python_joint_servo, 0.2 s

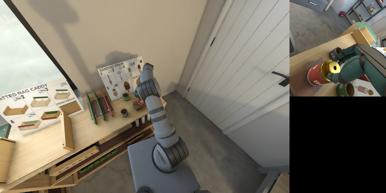R joints -11 51 -33 69 -130 -97 37, 500 13 146, 0 0 -100, -47 88 0, 26, tips 12 19 104, 20 57 106, 5 58 105. Torso joints 539. Base. Camera 13 134 726, 61 -20 -77, -32 -95 0
arm.servo_j([-0.192, 0.884, -0.574, 1.207, -2.274, -1.698, 0.640])
arm.gripper.move(0.026)
arm.move_thumb(0.012, 0.019, 0.104)
arm.move_index(0.020, 0.057, 0.106)
arm.move_middle(0.005, 0.058, 0.105)
torso.move(0.539)
base.move(0.000, 0.000, 0.000)

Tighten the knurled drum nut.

arm.servo_j([-0.274, 0.694, -0.657, 1.565, -2.069, -1.369, 0.961])
arm.gripper.move(0.011)
arm.move_thumb(0.014, 0.029, 0.103)
arm.move_index(0.019, 0.051, 0.105)
arm.move_middle(0.005, 0.056, 0.104)
